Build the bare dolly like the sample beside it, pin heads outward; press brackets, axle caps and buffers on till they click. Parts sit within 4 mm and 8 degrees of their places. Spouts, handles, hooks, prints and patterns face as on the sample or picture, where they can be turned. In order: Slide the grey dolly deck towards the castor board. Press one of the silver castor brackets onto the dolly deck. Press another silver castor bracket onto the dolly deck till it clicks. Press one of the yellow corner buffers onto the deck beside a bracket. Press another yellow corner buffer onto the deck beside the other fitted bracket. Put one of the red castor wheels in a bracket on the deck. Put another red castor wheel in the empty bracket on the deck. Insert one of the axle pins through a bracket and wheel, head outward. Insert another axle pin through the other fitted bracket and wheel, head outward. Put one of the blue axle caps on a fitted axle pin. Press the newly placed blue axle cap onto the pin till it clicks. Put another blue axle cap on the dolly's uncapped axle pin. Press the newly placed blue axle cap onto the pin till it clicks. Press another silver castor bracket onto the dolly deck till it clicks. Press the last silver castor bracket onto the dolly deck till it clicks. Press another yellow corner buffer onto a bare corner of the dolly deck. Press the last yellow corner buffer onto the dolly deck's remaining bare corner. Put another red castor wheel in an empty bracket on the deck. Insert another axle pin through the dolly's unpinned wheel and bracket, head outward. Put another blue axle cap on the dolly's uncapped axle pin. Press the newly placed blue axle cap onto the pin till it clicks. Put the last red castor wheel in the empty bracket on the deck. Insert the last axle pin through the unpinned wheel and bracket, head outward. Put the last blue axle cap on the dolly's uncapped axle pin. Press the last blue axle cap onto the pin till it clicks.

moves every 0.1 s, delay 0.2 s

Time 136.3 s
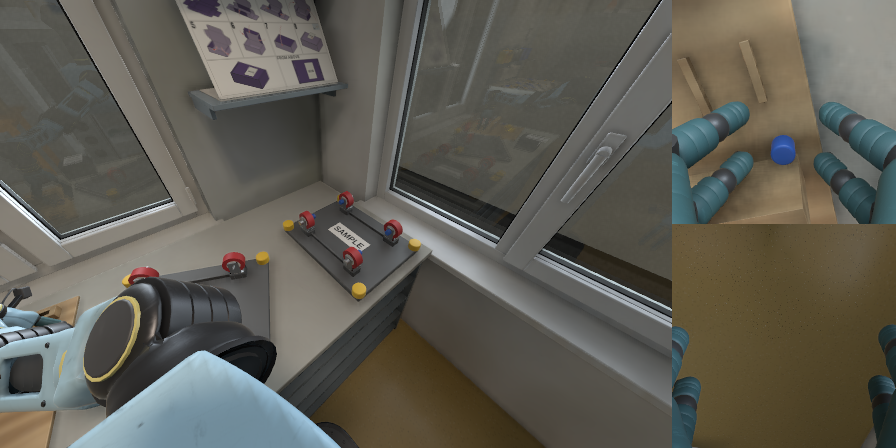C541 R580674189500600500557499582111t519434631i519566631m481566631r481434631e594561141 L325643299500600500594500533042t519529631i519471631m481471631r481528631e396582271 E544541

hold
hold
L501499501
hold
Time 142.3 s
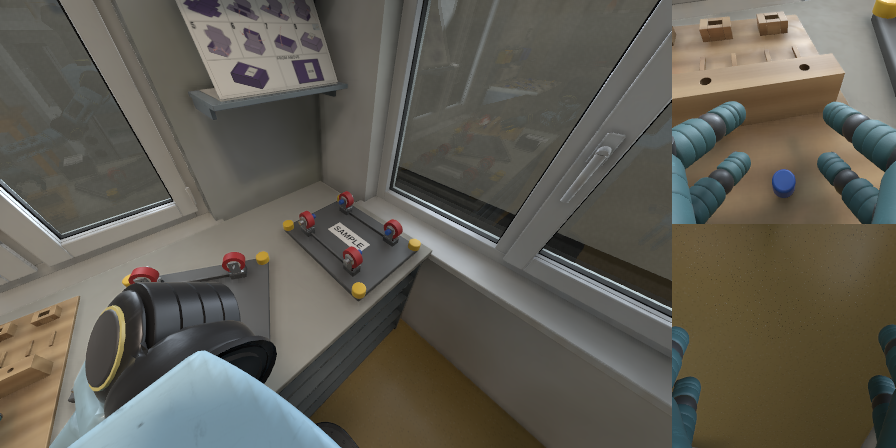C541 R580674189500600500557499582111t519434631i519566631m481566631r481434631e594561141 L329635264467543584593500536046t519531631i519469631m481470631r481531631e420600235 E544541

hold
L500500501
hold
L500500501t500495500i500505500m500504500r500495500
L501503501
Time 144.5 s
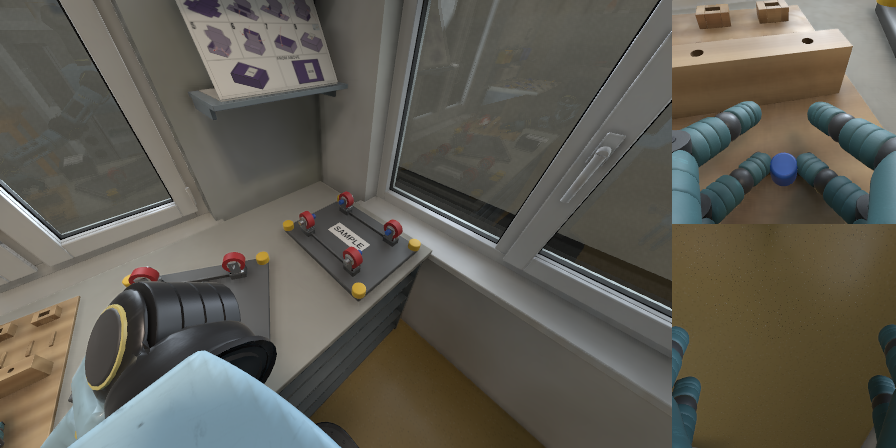C541 R580674189500600500557499582111t519434631i519566631m481566631r481434631e594561141 L329642263467541585593500536027t519522631i519478631m481485630r481515630e418599236 E544541

Lr500490496
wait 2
L501496501500501500500
L503491502499502501500
L509484507498505504500
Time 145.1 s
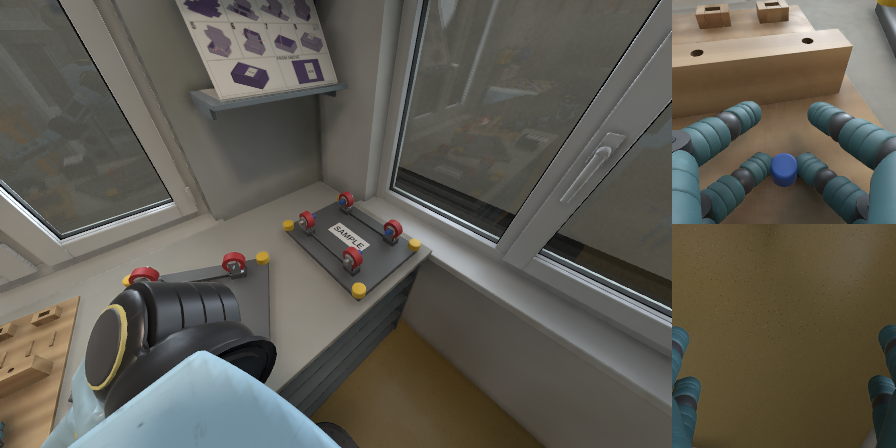C541 R580674189500600500557499582111t519434631i519566631m481566631r481434631e594561141 L329642263467541585593500536027t519522631i519478631m481485630r481515630e418599236 E544541

L518478513496510508500
L529476523493517513500
L539477531491523518500
L546482538491528522500
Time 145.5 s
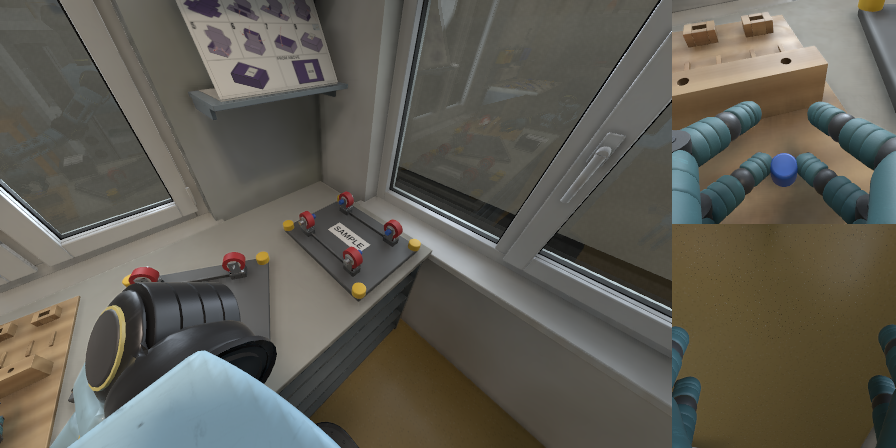C541 R580674189500600500557499582111t519434631i519566631m481566631r481434631e594561141 L333637266471542586596507529027t519522631i519478631m481485630r481515630e422600234 E544541

L550484540492531524500
L551487542494533524500
L552489542496533524500e516512505
L552490542497534524500e514517513
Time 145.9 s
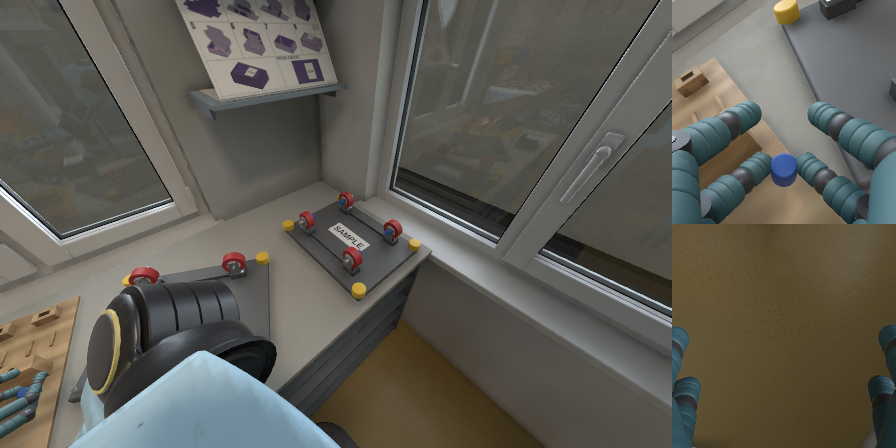C541 R580674189500600500557499582111t519434631i519566631m481566631r481434631e594561141 L349630279488547588594534495027t519522631i519478631m481485630r481515630e431604230 E544541

L552491542499534524500e513518517
L552492543501534524500e510517518
L551493543503534524500
L551494543505535524500
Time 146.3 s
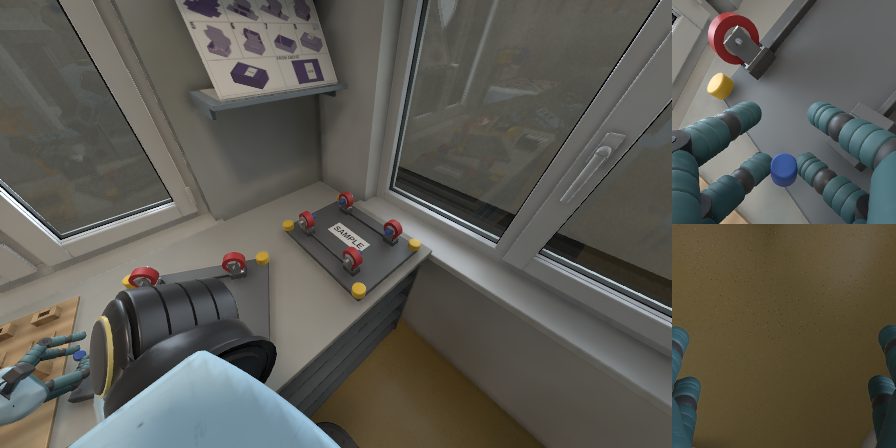C541 R580674189500600500557499582111t519434631i519566631m481566631r481434631e594561141 L368627293509550586571558459027t519522631i519478631m481485630r481515630e437609233 E544541

L552494543506535523500
L552495543508535522500
L552496542510534521500
L551498542512534521500
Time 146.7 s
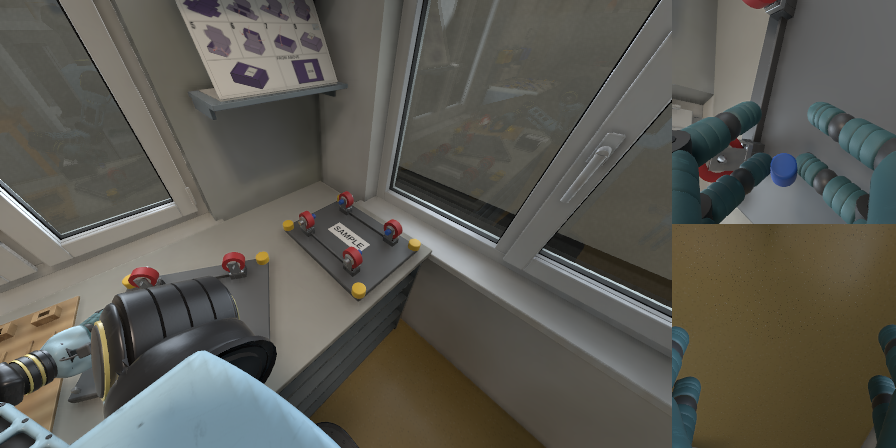C541 R580674189500600500557499582111t519434631i519566631m481566631r481434631e594561141 L389624310531551580524577441027t519522631i519478631m481485630r481515630e440613238 E544541

L551499542514534520500
L551500542515534519500
L550502542516533517500
L547504539517531516500
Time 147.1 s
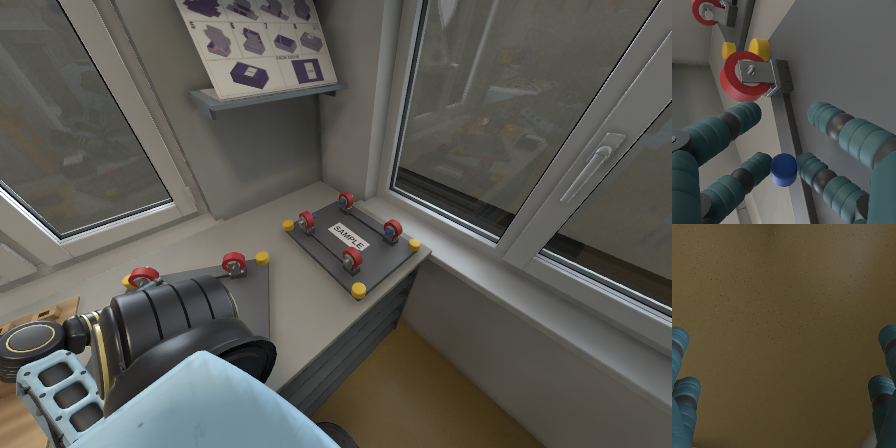C541 R580674189500600500557499582111t519434631i519566631m481566631r481434631e594561141 L405623323548550572486586450027t519522631i519478631m481485630r481515630e440616242 E544541

L542506535516527513500
L532506527513521510500
L522506519509514506500
L511504510505508503500
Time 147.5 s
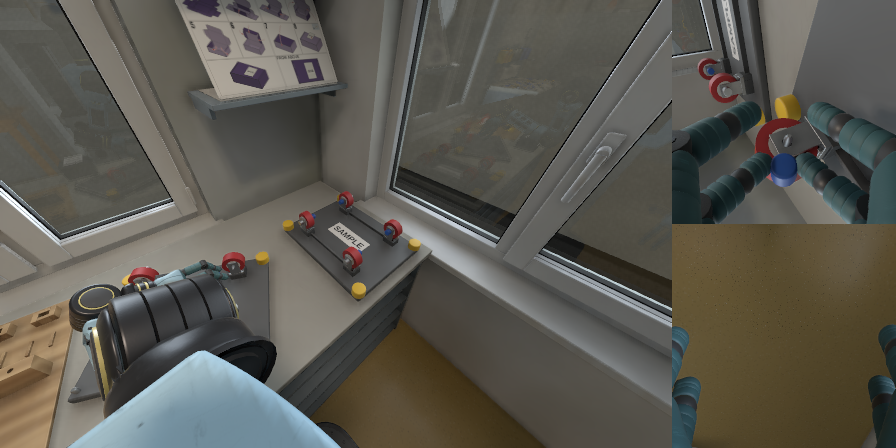C541 R580674189500600500557499582111t519434631i519566631m481566631r481434631e594561141 L422625336563547562456587478027t519522631i519478631m481485630r481515630e439618249 E544541

hold
L501500501
hold
hold
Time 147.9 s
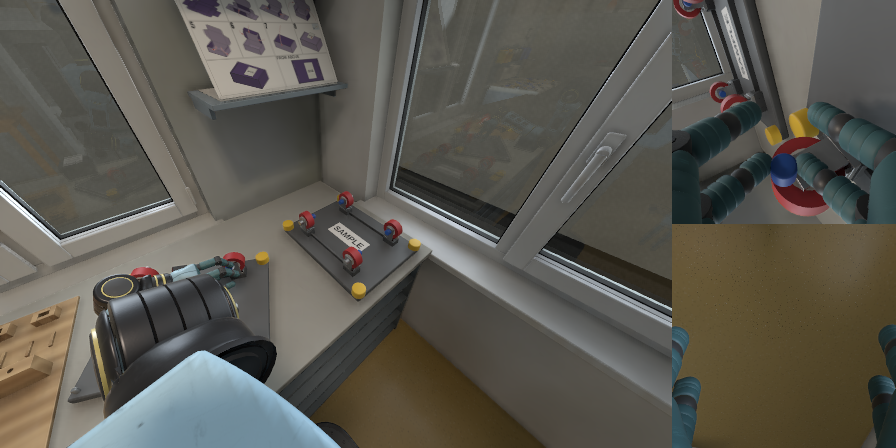C541 R580674189500600500557499582111t519434631i519566631m481566631r481434631e594561141 L426626339567546558451586488027t519522631i519478631m481485630r481515630e439619253 E544541

L500503500
L500507499
L500512499501501501500
L500515499
L500513501
